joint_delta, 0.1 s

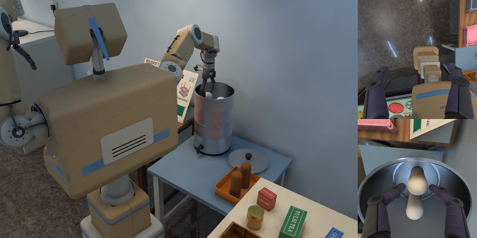R joints -57 128 -54 57 40 46 -137, 251 -735 327, 0 0 -100, 22 -98 0, 50, tips 0 -34 146, 0 33 147. L joints 162 -5 -146 75 -58 82 -114, 379 156 660, 0 0 -100, 0 -100 0, 126, tips 0 75 146, 0 -74 147. Torso joints 494. Base. Camera -886 450 1145, 65 -56 -51, -65 -76 0

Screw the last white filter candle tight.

R506496511499479509536490t500505500i500495500 B500500500
